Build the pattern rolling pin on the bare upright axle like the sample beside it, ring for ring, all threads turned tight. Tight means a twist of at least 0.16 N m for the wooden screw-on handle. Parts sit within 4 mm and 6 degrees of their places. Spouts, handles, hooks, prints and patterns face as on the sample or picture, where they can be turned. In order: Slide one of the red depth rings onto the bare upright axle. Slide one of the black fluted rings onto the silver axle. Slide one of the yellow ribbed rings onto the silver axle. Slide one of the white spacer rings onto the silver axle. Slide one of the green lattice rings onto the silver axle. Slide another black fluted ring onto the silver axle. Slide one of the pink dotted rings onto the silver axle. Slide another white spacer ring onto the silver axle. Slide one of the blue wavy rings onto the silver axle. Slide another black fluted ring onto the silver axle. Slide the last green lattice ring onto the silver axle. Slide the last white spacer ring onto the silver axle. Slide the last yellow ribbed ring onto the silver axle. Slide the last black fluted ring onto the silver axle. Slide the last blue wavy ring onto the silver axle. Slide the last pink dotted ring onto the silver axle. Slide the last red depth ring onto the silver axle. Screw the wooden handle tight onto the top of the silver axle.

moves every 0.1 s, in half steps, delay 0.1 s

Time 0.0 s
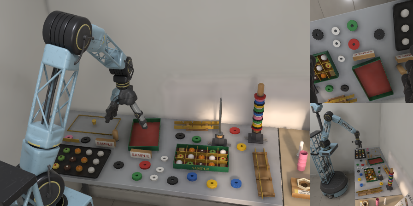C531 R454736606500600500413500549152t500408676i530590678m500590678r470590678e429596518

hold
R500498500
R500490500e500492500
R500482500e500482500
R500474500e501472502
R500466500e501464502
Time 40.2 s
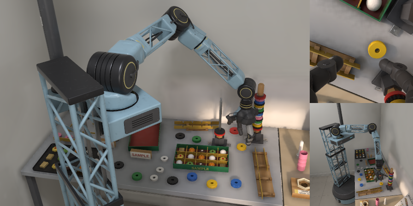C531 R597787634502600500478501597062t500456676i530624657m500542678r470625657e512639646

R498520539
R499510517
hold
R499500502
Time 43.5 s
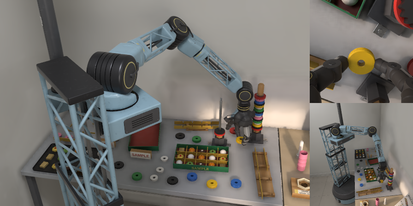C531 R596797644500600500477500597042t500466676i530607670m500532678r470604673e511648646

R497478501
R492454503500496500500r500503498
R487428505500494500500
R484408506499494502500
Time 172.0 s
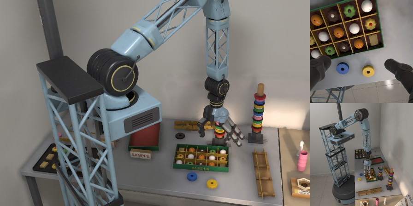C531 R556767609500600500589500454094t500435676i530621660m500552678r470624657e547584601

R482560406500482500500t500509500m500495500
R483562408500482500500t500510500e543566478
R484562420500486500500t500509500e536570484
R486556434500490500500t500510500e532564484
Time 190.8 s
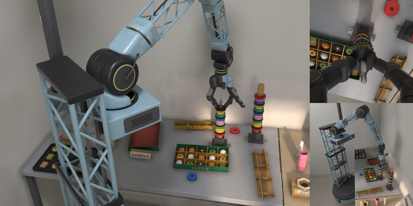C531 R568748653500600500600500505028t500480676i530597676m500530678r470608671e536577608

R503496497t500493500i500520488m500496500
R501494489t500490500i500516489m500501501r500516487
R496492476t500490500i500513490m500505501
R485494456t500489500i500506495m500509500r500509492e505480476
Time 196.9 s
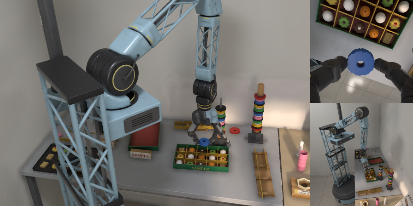C531 R543761602500600500599500515044t500464676i530594677m500531678r470602674e541579605

R541428563500472500500
R540432567499472502500
R540436571499472502500
R543440575500472500500e503472460
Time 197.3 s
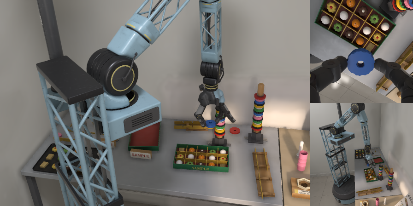C531 R552746616500600500593500536044t500464676i530594677m500531678r470602674e537565595

R542442576500474500500e506482463
R541448578500478500500e508492473
R542454581502480501500
R539464577502482501500
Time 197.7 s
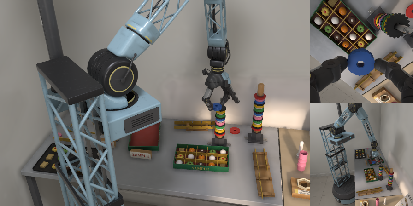C531 R561733633500600499585500553044t500464676i530594677m500531678r470602674e537560588

R534472566500486500500
R522484548500492500500
R513494530
R508498512501498498500
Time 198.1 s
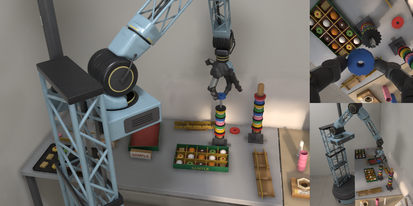C531 R567728646500600499580501560044t500464676i530594677m500531678r470602674e540562588

R503498503
hold
hold
R502504510
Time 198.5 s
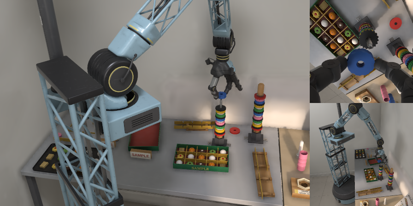C531 R568728647500600500579500561044t500464676i530594677m500531678r470602674e540563589

R502510519
R503516528
R504520530500498500500
R503524521
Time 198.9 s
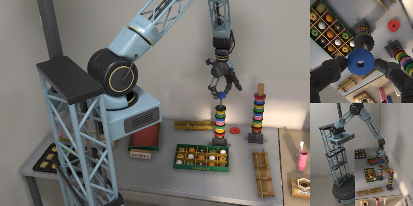C531 R569731651500600500579500561044t500464676i530594677m500531678r470602674e540565591

R502524510
R500524500
R498524499
R500526500
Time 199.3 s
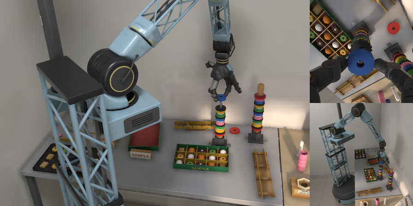C531 R569736653500600499579500562044t500464676i530594677m500531678r470602674e542570595

R500528500
R500536500
R500542500
R500536500
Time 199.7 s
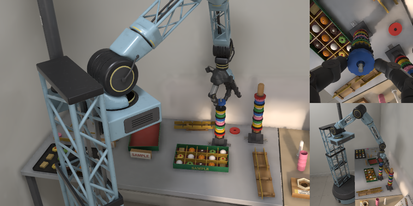C531 R569742653500600499579500562044t500464676i530594677m500531678r470602674e543575598

R500524500
hold
hold
hold
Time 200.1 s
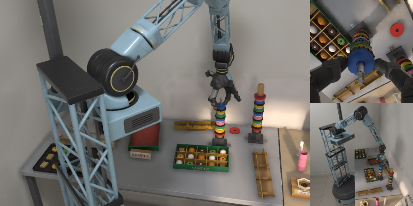C531 R569748653500600500579500562044t500464676i530594677m500531678r470602674e544579600

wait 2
Rt500504499m500494498r500503498
Rt500499500m500499500r500501500
Rm500501500
Rt500499500
hold
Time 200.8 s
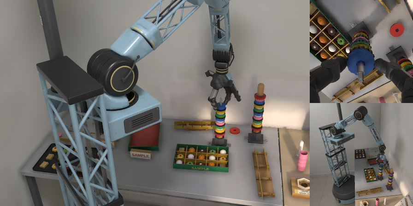C531 R569748653500600500579500562047t500463676i530594677m500533678r470602674e544579600

R500498500t500499500i500502499m500501500
R502492501t500496500i500506497m500505500r500504498
R502488501t500492500i500516491m500509500r500512492
R496486505t500496500i500516491m500504500r500512492
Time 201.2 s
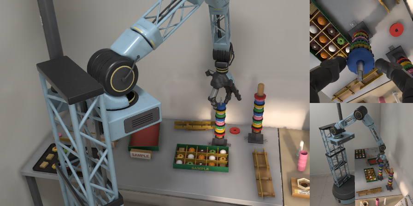C531 R569747653500600500579500562050t500462676i530596676m500534678r470603673e544578600

R486488511t500495500i500516490m500504500r500507495
R470488522t500498500i500514490m500502500r500510492e487492509
R449488534i500512491r500510491
R429490540i500508493
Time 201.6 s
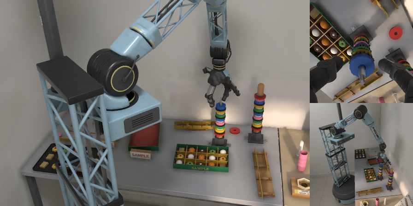C531 R566745656500600500579500562061t500456676i530615665m500540678r470614666e542576600

R411496541500502500500i500505496m500501500r500507494
R398502535499504502500
R396506529499504502500i500504496
R396510525500504500500i500503497
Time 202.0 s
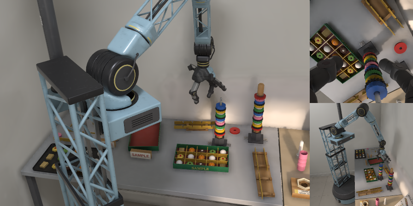C531 R545744665500600499580501560062t500456676i530623659m500542678r470625657e531573610

R394514524500504500500
R392516519499504502500i500503497
R394518515499504502500
R395518513499504502500
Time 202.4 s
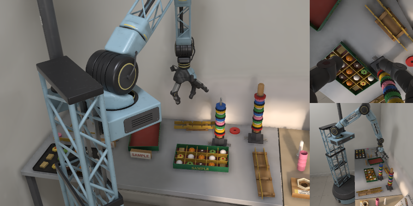C531 R521747670499600499582501557062t500456676i530622659m500542678r470625657e517572621

R394520515499504502500
R394520515499504502500i500504496e435510541
R396520512499504502500e431510539
R397520510499506502500e425510538
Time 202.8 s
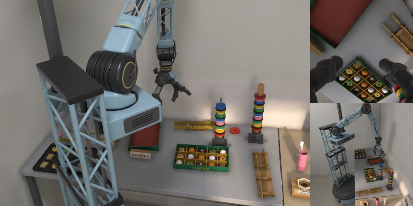C531 R498751673498600498584502555062t500456676i530622659m500542678r470625657e502574631

R394522511e423514537
R392522510500504500500e423516533
R395522509501506503500e422516530
R395522509501506503500e421518528
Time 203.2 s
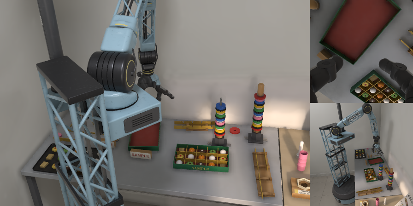C531 R475756675498600498586503551062t500456676i530622659m500542678r470625657e485577639

R395522509499506502500
R395524509
R395522509499504502500
R395522509501506503500
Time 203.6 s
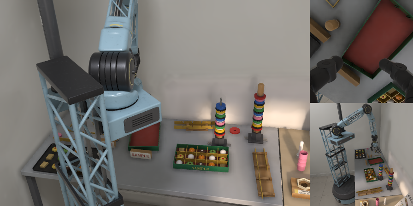C531 R452761677497600497588504548062t500456676i530622659m500542678r470625657e467581645

R396522507502506501500
R396522507500504500500
R393522508499504502500
R394522506501506503500
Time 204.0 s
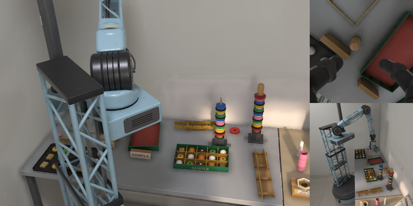C531 R429766679496600497590505544062t500456676i530622659m500542678r470625657e448586648

R395522509501504503500
R395522509499504502500
R396522507499504502500e433532498
R396522507502504501500e432532495
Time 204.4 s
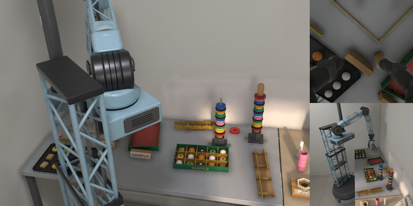C531 R406771681495600497591506540062t500456676i530622659m500542678r470625657e431593648

R395522509502504501500e431534492
R395522509e429540492
R397524510501502503500e433538489
R398526511501502503500
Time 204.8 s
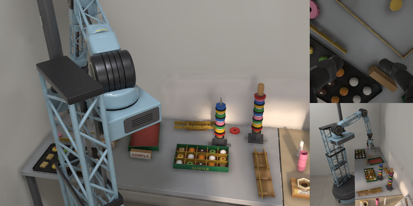C531 R382777683494600497592506538062t500456676i530622659m500542678r470625657e416601647

R396526512501502503500
R396528512
R397532512
R406536514
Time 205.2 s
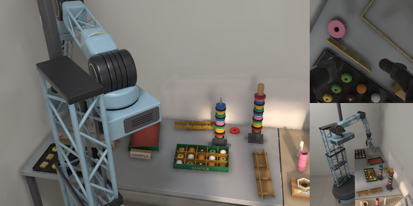C531 R360783685493600497593507537062t500456676i530622659m500542678r470625657e402611644

R417538513
R439532509
R461524504
R481514502
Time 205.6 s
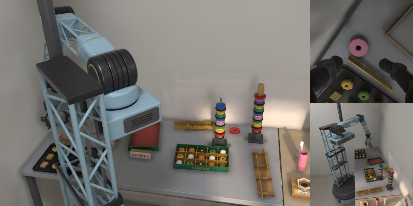C531 R343791688494600497593507537062t500456676i530622659m500542678r470625657e391625640

hold
R500500500
hold
R501500498
